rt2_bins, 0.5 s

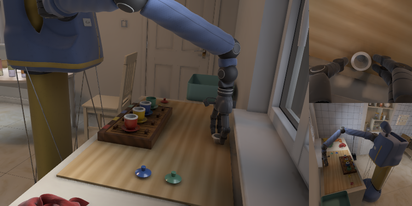R 883 -363 48, 0 0 -100, -19 98 0, 68, tips 0 -46 177, 15 44 178, -15 45 178. Base. Camera 761 -1348 475, -16 94 -30, 98 18 4

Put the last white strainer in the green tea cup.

0 128 128 128 128 128 128 173 128 136 128 128 120 128 128 119 128 128 128 128
